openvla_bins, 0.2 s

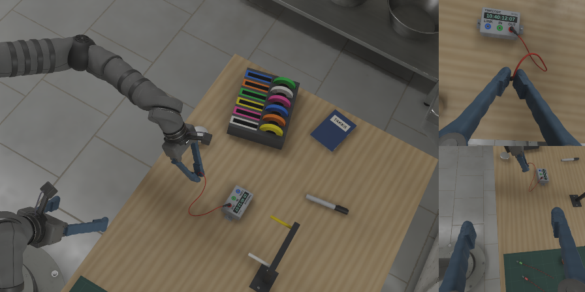R -325 157 1517, 40 -8 91, 88 32 -36, 124. L -65 83 1873, 31 70 65, -53 69 -49, 5. Camera 2615, 12 -50 -86

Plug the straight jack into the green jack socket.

128 128 128 128 128 128 255 153 130 130 125 133 125 0
